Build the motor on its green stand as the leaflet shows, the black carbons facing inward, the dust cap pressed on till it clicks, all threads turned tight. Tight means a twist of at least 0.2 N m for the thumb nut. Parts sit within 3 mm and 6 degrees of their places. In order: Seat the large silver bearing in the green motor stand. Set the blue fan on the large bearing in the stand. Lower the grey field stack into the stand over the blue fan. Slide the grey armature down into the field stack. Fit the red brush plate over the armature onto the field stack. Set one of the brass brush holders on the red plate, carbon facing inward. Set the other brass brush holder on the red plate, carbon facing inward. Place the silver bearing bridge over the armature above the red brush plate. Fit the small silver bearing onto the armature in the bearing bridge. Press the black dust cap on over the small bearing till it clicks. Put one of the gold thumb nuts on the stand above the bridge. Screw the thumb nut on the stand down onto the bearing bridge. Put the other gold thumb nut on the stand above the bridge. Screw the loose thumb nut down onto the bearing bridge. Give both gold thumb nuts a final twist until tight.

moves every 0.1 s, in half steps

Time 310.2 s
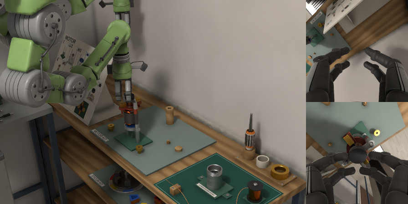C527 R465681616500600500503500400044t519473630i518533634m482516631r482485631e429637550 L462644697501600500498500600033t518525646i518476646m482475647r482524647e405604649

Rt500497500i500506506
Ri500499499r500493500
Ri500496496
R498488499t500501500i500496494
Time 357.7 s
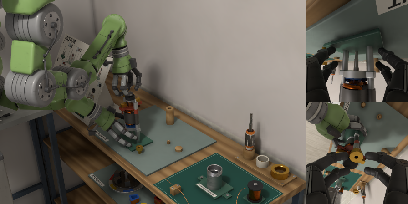C527 R470678620515599495534500594031t519476631i518524630m482523630r482477631e431636557 L468718615574566511485500599093t519554647i518445646m482446647r482554647e346665614

R506500517500384500500e491494480 Le502494501
R501502517500384500500e493494480 Le502500501
R500502516500384500500e494498483
R496502514500384500500
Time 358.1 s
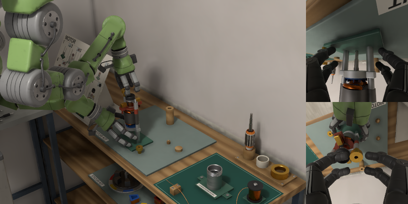C527 R470678624514599507452500588030t519477630i518524630m482523630r482477631e429635553 L468718615574566511485500599093t519554647i518445646m482446647r482554647e346665614

R495502513502384501500
R491504511502384501500e501504491 Li500495500
R489504507500384500500t499499501e504508498
R488502505500384500500e506504501
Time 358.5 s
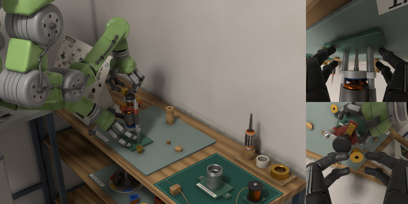C527 R467678627504599515403500523030t518477630i518524630m482523630r482477631e429635551 L468718615574566511485500599093t519555647i518446646m482446647r482554647e346665614

R487502502502384501500e507500504 Lt500499500
R487502499502384501500e508498507
R485502494500384500500e508494510 Li500496501
R487500490500382500500e509492512
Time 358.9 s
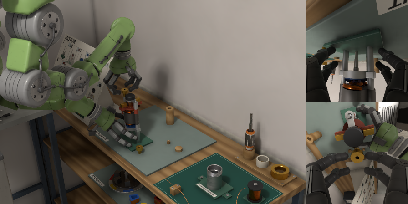C527 R463678626491599513417500444031t518476631i518524630m482523630r482477631e431634553 L468718615574566511485501599093t518554646i518445646m482446647r482554647e346665614

R489500487500382500500e510488515 Le502500501
R493500484500384500500e510484515 Lt501499500
R496500484500384500500e508480514 Le502498501
R500502484500382500500e507480516 Le502500501
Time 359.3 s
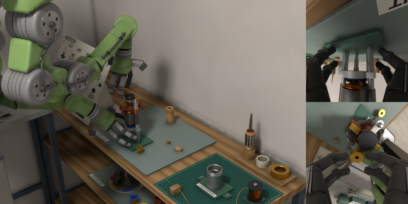C527 R461678623484599502487500401031t518476631i518524630m482523630r482477631e433631556 L468718615574566510485501599093t518554646i518446647m482446647r482554647e346664614

R503502483500382500500t501503499i500497500m500497500r500503500e505482515 Le502504501
R508500482500384500500t501506499i500495500m500495500r500505500e503486514 Lt502499500
R519502483501390498500t500505500i500495500e503488511 Li500496500e501500503
R523502493502428501500t500504500i500495500m500495500r500505500e504496509 Li500496500
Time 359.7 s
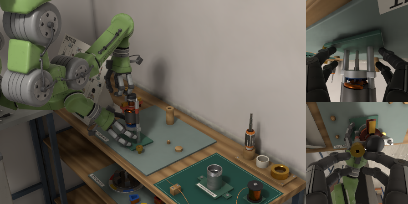C527 R460678618488599490560500420021t519481631i518518630m482519630r482481631e433628558 L468718615575565511485501599092t519554646i518446647m482446647r482554647e346665614

R521502503500476500500i500495500m500496500r500504500e503500507
R508504510499540502500t500497500i500499500m500499500r500501500e503512502 Lt501499501
R497504512500588500500t500503497i500492496m500493496r500507496e501526494 Le499508502
R496502514500612500500t500509494i500485492m500486491r500515491e499530490 Lt501499501e502502501
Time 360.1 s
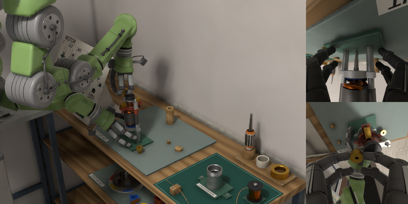C527 R461678621485599495529500404020t519481630i518517629m482514629r482486629e434630558 L468718615574566511485500599093t519554646i518445646m482446647r482554647e346666614

R500502516501616503500t500514492i500480488m500481487r500520487e499530490 Le502494501
R503500518502616501500t500512493m500486491r500514491
R506500517500616500500t500514493i500478488m500489496r500511495
R510500518500618500500t500513494i500480490m500491498r500509497 Li500497501
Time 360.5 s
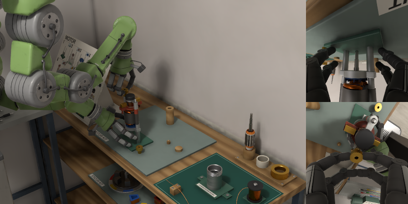C527 R462678624487599508448500415018t519483630i518517629m482506625r482494625e433638556 L468718615574566511485500599092t519554647i518445646m482446647r482554647e346666614

R514500515500616500500t500511495i500482492m500494499r500506498 Lt500499501
R516502512500616500500t500507497i500486494m500497500r500503499 Li500498501
R518502508500616500500t499505497i500489495m500500501r500501500
R520502505500618500500t499504498i500491496m500502501r500498501
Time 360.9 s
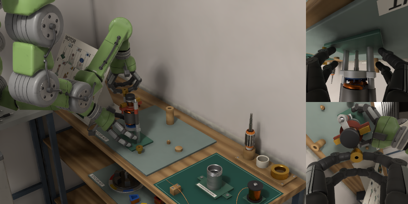C527 R465678626497599516402500482018t518483631i518517630m482506627r482493627e433646556 L468718615574566511484501599092t518554647i518446647m482446647r482554647e346666614

R520502502500616500500t500503498i500493497m500504501r500497501
R522502499499616502500t500503499i500494498m500504502r500496502 Lt501499500
R521502496499616502500t500502499i500495499m500504502 Li500498500
R518504492500618500500m500503502r500497502e497502505
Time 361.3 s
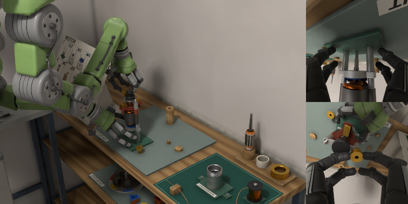C527 R468677626509599513421499561019t518482631i518517631m482511629r482490629e432650557 L468718615574566511484501599092t518554647i518445647m482446647r482554647e346666614

R516504489500616500500t500501500i500496498e495486501 Le502498501
R514504485500618500500m500502501r500498501e496472500 Le498500499
R510504483499618502500r500498500e496466502 Le500504500
R506502482499618502500e498462503 Le502502501
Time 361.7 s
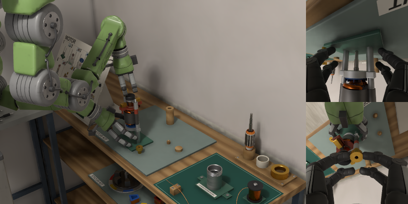C527 R470678622515599501493500600020t518481631i518517630m482513630r482488630e431646557 L468718615574566512484500599092t518554647i518445646m482446647r482554647e346665614

R503502483500616500500t500503499i500495498m500499499r500501499e500460504 Li500499501e499500502
R499502483500616500500t500504498i500493497m500497498r500503498e500458504 Le502500501
R496502484500616500500t500505498i500491496m500496498r500505498e503458507 Lt501500500e500500500
R492502486500616500500t500506498m500496498e505466508 Li500500501e499500502
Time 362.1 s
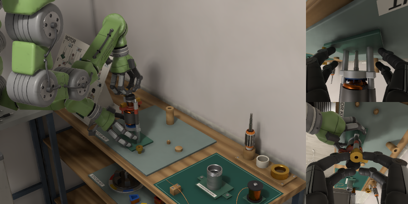C527 R469678619511599489569500572019t518482631i518517630m482510628r482490628e431637558 L468718615574566511484501599092t518554646i518445646m482446647r482554647e346665614

R491502488500608500500r500503499e507480509
R495502492500570500500t500505498m500499500r500501500
R499502497500528500500t500503499i500493497m500502501r500498501
Ri500494498
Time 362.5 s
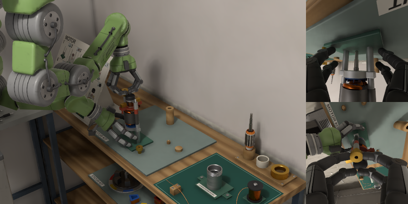C527 R468678618506599485593500538019t518482631i518517630m482509628r482491628e432635559 L468718615574566511485501599092t518554646i518445646m482446647r482554647e346665614

Rt500502499i500495498m500503501r500496501
Ri500496499m500502501r500498501 Li500501501
Rt500501500i500499500m500499500r500501500
Rt500499500i500501500 Lt501500501
Rm500500499r500500499
Rt500498500i500502500m500502500r500498500
Rt500497500i500502500m500503500r500497500
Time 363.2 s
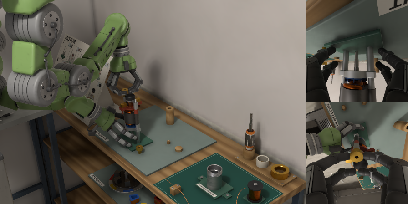C527 R468678618506599485592500538022t518480631i518519631m482510628r482490628e432635559 L468718615574566511484500599092t518554647i518445646m482446647r482554647e346665614

R503500499t500495500i500506500m500508501r500492501
Ri500507499m500511501r500489501
Ri500504500m500510502 Li500501501
Rt500500499i500501500r500493501
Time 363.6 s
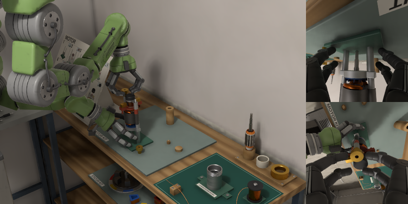C527 R468678617506599485592500538033t518476631i518525630m482520629r482480629e432635559 L468718615574566511484500599092t518554647i518446646m482446647r482554647e346665614

Ri500499500
Rt500501500r500498501
R503502502499494502500m500501500 Li500501502
R510502503499456502500
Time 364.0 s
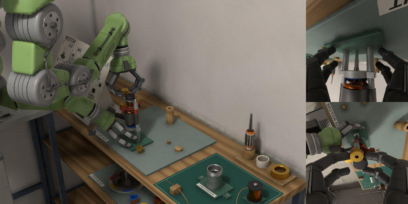C527 R468678617506599485592500539032t518476631i518524631m482523630r482477630e432635559 L468718615574566511484500599092t518554647i518446646m482446647r482554647e346665614

R515500506500416500500
R514500511502394501500 Li500501501
R513502513502390501500 Lt502500500
R510502515500390500500
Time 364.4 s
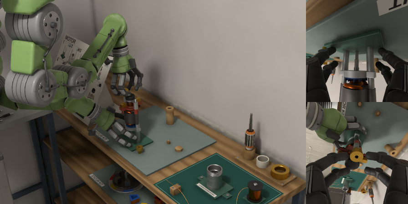C527 R470678620514599493546500589031t518476631i518524631m482523630r482477630e431635557 L468718615574566511485501599092t518554647i518446647m482446647r482554647e346665614

R507502516500388500500e491496480 Le502502501
R504500516500388500500e492494479
R500502516500390500500e493496480 Lt501499500i500501501
R498502515501390498500
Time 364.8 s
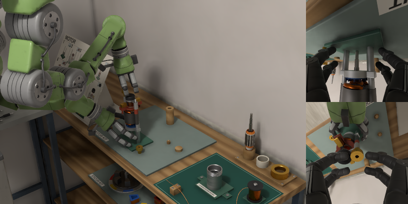C527 R470678623515599505468500595031t518477631i518524631m482523630r482477630e429635553 L468718615574566511485500599092t519554647i518446647m482446647r482554647e346665614

R495502513500390500500
R493502512500390500500
R491502511502390501500e504508498 Li500501500
R489502507502388501500e505506499
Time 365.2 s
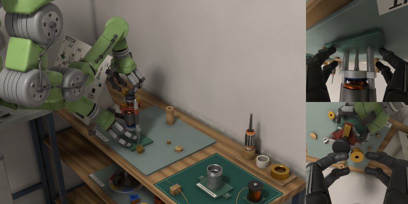C527 R468678626507599514410500544031t518477630i518524631m482523630r482477630e429634551 L468718615574566511485501599092t519554646i518446647m482446647r482554647e346665614

R488502505500388500500e507504504
R487502502500390500500t500498501e509496505 Lt500499500
R488504497500390500500t500499500e509498508
R488502493500390500500e508494510
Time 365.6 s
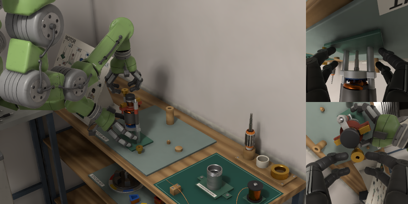C527 R464678626495599515406500466032t518476631i518524631m482523630r482477630e431634552 L468718615574566511485500599093t518554646i518446646m482446647r482554647e346666614

R487502490500388500500e509492512
R490500489500388500500t500501500e510490515 Lt501499501i500502502
R494500487500388500500e510486515 Le502500501
R498500485500388500500e508482514 Le500504500
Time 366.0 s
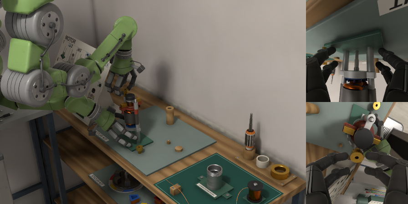C527 R462678624486599507459500409031t518477631i518524631m482523630r482477630e433632555 L468718615574566511485501599092t518554646i518446646m482446647r482554647e346665614

R500502484500388500500t500503500i500497500m500497500r500503500e506482513
R502500485500388500500t500508500i500492500m500492500r500508500e505482515 Le502498501
R506502485500396500500t500501499i500497499m500498499r500502499e505488512 Li500502501
R510504492499432502500t500506496i500489495m500490495r500510495
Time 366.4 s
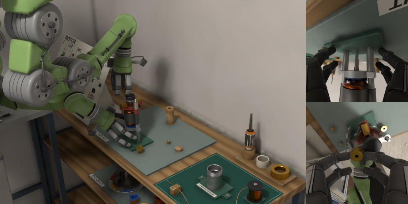C527 R461678620485599495535500406022t518481631i518519630m482519630r482481630e434629558 L468718615574566511485501599092t518554647i518446647m482446647r482554647e346665614

Rt500511492i500482489m500483489r500518489 Lt501498500
Rt500515492i500479487m500479487r500521487
Rt500510496i500485493m500490496r500510496
Rt500509497i500487495m500499502r500501502
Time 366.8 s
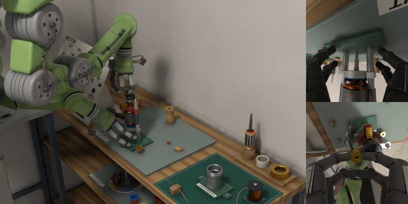C527 R461678620486599492546500411018t518483629i518517628m482506622r482494623e434628558 L468718615574566511485501599092t518554646i518446647m482446647r482554647e346665614

Rt500507498i500489496m500501504r500500503
Rt500509496i500486494m500498501r500502500
R503502499t500512493i500482490m500494496r500507496 Lt501498501i500503501
R503502499500506500500m500492495
R501502505502536501500t501516492i500478488m500489494r500511494
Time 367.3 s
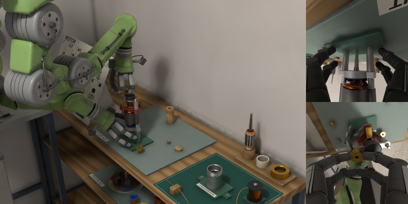C527 R462678620486599493545500410018t518483630i518517629m482507625r482494625e434628558 L468718615574566511485501599092t518554647i518446647m482446647r482554647e346665614

R499502509502568501500
R500502512500586500500t501519490i500474485m500485492r500514492
R505502512499584502500t500521486i500471480m500482487r500518487e500528493
R505502508499556502500t499524484i500468476m500479483r500521483e499514495 Lt502498500
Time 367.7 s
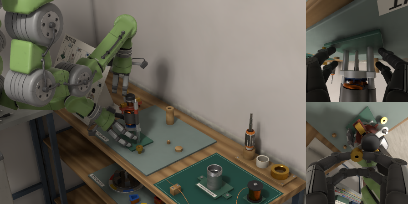C527 R461678622484599501493500400017t519484631i518517630m482506627r482494627e434634557 L468718615574566511485501599092t518554647i518446646m482446647r482554647e346665614

Rt499526481i500465471m500476479r500524479e498504496
R504504500500506500500t500528478i500462467m500474476r500526476
Rt501529477i500461465m500473475r500527475
hold
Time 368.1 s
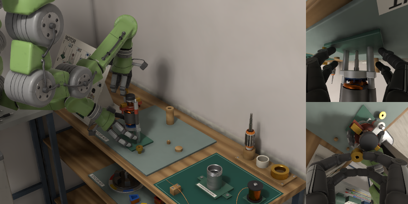C527 R461677623485599503482500402017t517484631i518518631m482506626r482494626e434634557 L468718615574566511485500599092t519554647i518446646m482446647r482554647e346665614

R503504499500504500500i500461464
R505504503500536500500 Li500504501
R508504507499570502500 Lt501499501
R509504508501588503500
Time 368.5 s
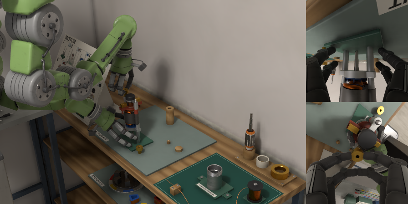C527 R461677624486599506460500409017t519485631i518518631m482506626r482495626e434637557 L468718615574566511485500599092t519554647i518445646m482446647r482554647e346665614

R509504508502586501500
R507504504500556500500
hold
hold
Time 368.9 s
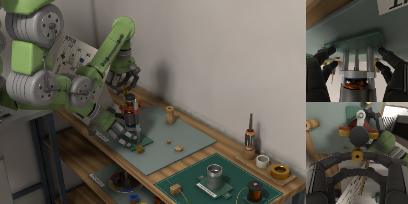C527 R463677626489599512427500431017t519485632i518518631m482506626r482495626e433642556 L468718615574566511485500599092t519554647i518446646m482446647r482554647e346665614

Li500504502
R503504499499506502500
R504504500499524502500 Li500505502
R506504501500540500500
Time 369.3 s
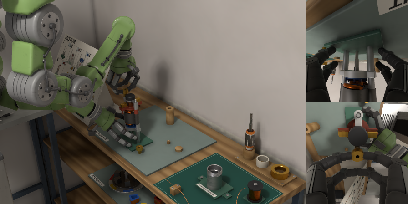C527 R463677626490599512421500439017t519485631i518518631m482506626r482495626e433642556 L468718615574566511485500599092t519554647i518446647m482446647r482554647e346665614

R506504501500532500500 Lt501498500
hold
hold
R504504500502524501500
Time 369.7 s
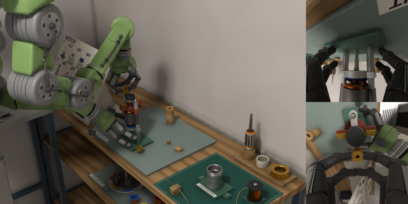C527 R464677626492599514415500448017t519485631i518518631m482506626r482495626e433643556 L468718615574566511485501599092t519554647i518446647m482446647r482554647e346665614

R506504501502544501500
R506504501500536500500 Lt500498500i500505501
hold
hold
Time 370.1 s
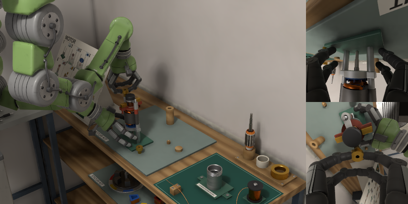C527 R464677627495599515406500465017t519485632i518518631m482506626r482495626e433645556 L468718615574566511485501599092t518555646i518446647m482446647r482554647e346665614

R504504500499524502500 Li500504501
R507504500499544502500
R506504501502536501500
Lt501498500
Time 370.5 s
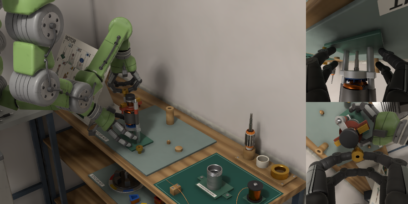C527 R465677627498599516401500484017t519485631i518518631m482506626r482495626e433647556 L468718615574566511485501599092t518554646i518446646m482446647r482554647e346665614

hold
Lt502497501
Rt500522483i500466475m500478482r500522482
Rt500508495i500486494m500491495r500509495
Rt500499500i500499500m500499500r500501500
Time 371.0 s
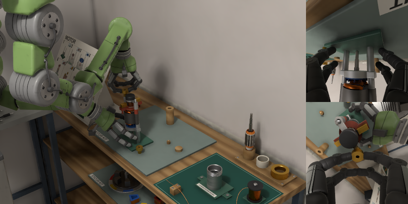C527 R465677627497599516401500485017t517485631i518518631m482506627r482495626e433647556 L468718615574566511485500599092t518555647i518446646m482446647r482554647e346665614

Rt501499500i500501500m500501500r500499500
Rt500498500i500502500m500502500r500498500
Rt500498500i500502500m500502500r500498500 Lt501497500
Rt500495499i500505499m500507500r500493500
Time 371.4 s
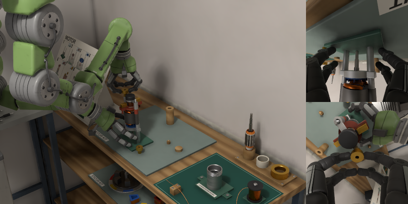C527 R465678627497599516401500485022t518482632i518520631m482508627r482492627e432647556 L468718615574566511485500599092t519554647i518446646m482446647r482554647e346665614

Rt500490500i500510499m500514502r500486502 Lt501497500
R503500499t500492499i500508500m500515503r500485503
Rt500497500i500504500
Rt500501499i500499500m500506501r500494502
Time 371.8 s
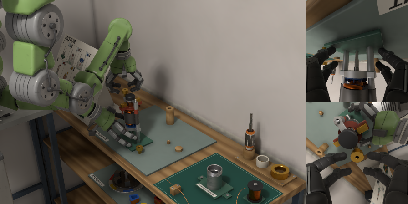C527 R465678627498599516401500485039t518473631i518528631m482522630r482478629e432647555 L468718615574566511485501599092t518554646i518446646m482446647r482554647e346665614

Ri500497500m500503501r500497501
hold
hold
Rr500499500 L493526503
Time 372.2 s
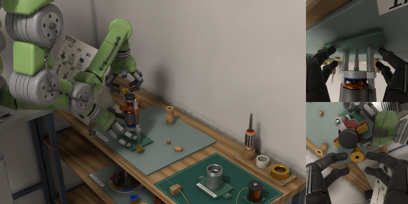C527 R465678627498599516401500485034t518475630i518525631m482524631r482476630e432647555 L468718615574566511485501599092t518554646i518446646m482446647r482554647e346665614

L496514502t501496501
R503498499 L495500501
R504480493 L478484498t501497501
R508464479e499468490 L455466494i500506501e479494504
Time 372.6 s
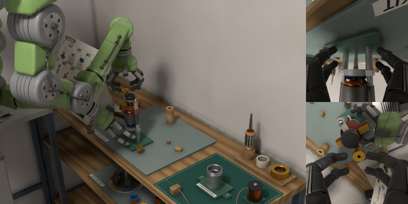C527 R467675626497599517401500485034t518475630i518525631m482524631r482475630e433646555 L465716615573568511485499599086t519551647i518449647m482446647r482554647e344665614

R518466446498498499500e493460465 L439448494t499502500i500500499e440484511
R531482409e484470444 L429442495t499503499i500497499e461486507
R540502389500496500500e479488437 L428444504i500496499e430474508
R544524391 L433450511
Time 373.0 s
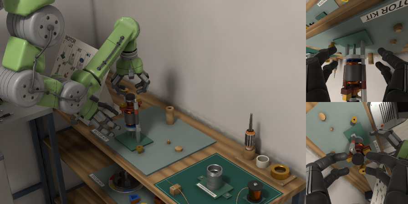C527 R473673608497599517401500483034t518475630i518525631m482525631r482475630e430641545 L451704615573567512485499599090t519553647i518447647m482446647r482554647e331662616

R535564418 L447460515
R521604452497498501500 L461474514
R508624482 L479486508
R503626495
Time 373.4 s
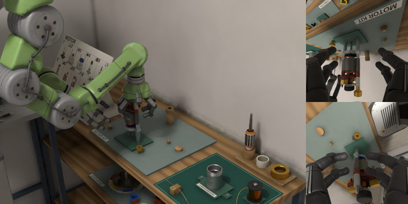C527 R477694599496599515402499482034t518475630i518525631m482525631r482475630e425649539 L444699618573567512485499599091t518554646i518446647m482446647r482554647e322657615

R498624499 L500500500
R498616499
R498594499
R498566499
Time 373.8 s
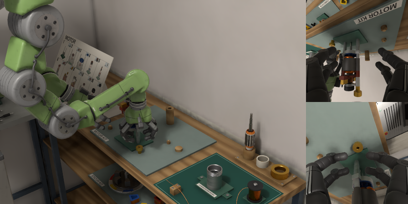C527 R477715599496599515402499482034t518475630i518525631m482525631r482475630e424656537 L444700618573567512485499599091t518554646i518446647m482446647r482554647e322657615

R498534499
R498512499
hold
hold
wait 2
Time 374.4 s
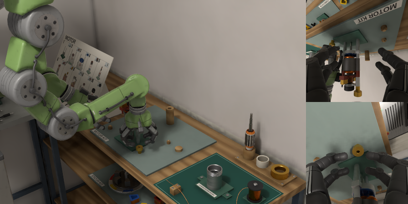C527 R477718599497599516402499482034t518475630i518525631m482525631r482475630e423657537 L444700618573567512485499599091t518554646i518446647m482446647r482554647e322657615

R496498500 L499500502
hold
hold
hold
R498512499
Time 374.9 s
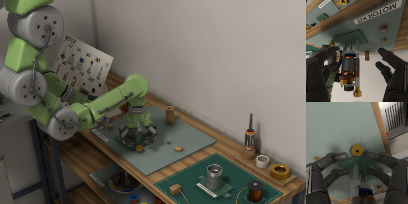C527 R477718599497599516402499482034t518475630i518525631m482525631r482475630e423657536 L444700618573567512485499599091t518554646i518446647m482446647r482554647e322657615

R497522498
R497526498
R498520499501500498500
R500512500
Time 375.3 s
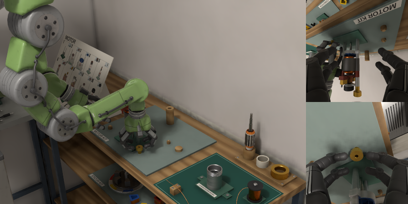C527 R476723599497599516402500482034t518475630i518525631m482525631r482475630e423658536 L444700618573567512485499599091t518554646i518446647m482446647r482554647e322657615

hold
hold
Rt500503500i500497500m500497500r500503500
Rt500505500i500495500m500495500r500505500
Ri500495500m500495500
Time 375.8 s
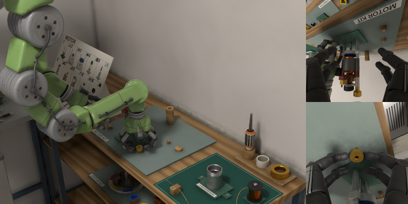C527 R476723599497599516402500482029t518478630i518523631m482522631r482477630e423658536 L444700618573567512485499599091t518554646i518446647m482446647r482554647e322657615

Rt500503500i500495500m500495500r500505500
Rt500502500i500495500m500495500r500505500
Rt500502500i500495500m500495500r500505500
Rt500498500i500500499m500495500r500505500
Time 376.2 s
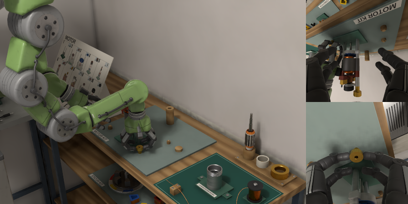C527 R476723599497599516402500482022t518480631i518518631m482517631r482483630e422658536 L444700618573567512485499599091t518554646i518446647m482446647r482554647e322657615

Ri500501499m500495500r500505500
Rm500495500r500505500
Rm500495500r500505500
Rm500495500r500505500
